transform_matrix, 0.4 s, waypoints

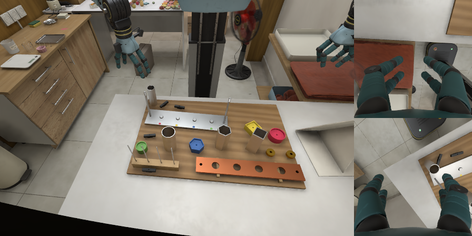R 336 -328 194, 0 0 -100, 50 87 0, 112, tips 19 -66 131, 19 66 131, -19 66 131, -19 -66 131. L 294 452 194, 0 0 -100, 0 -100 0, 39, tips 19 28 130, 19 -27 130, -19 -27 130, -19 26 130. Base. Camera 951 -93 608, -64 -7 -76, -6 100 -4
right matrix: -0.868 0.497 -0.004 0.336 0.497 0.868 -0.003 -0.328 0.002 -0.004 -1.000 0.194; gripper: 0.112; thumb: 0.019 -0.066 0.131; index: 0.019 0.066 0.131; middle: -0.019 0.066 0.131; ring: -0.019 -0.066 0.131
left matrix: 1.000 0.000 -0.001 0.294 0.000 -1.000 -0.003 0.452 -0.001 0.003 -1.000 0.194; gripper: 0.039; thumb: 0.019 0.028 0.130; index: 0.019 -0.027 0.130; middle: -0.019 -0.027 0.130; ring: -0.019 0.026 0.130
base: 0.000 0.000 0.000

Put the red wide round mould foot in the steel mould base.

right matrix: -0.868 0.497 -0.003 0.336 0.497 0.868 -0.002 -0.328 0.002 -0.003 -1.000 0.194
left matrix: 1.000 0.001 -0.001 0.294 0.001 -1.000 0.000 0.452 -0.001 0.000 -1.000 0.194; gripper: 0.046; thumb: 0.019 0.032 0.131; index: 0.019 -0.031 0.132; middle: -0.019 -0.031 0.132; ring: -0.019 0.032 0.131
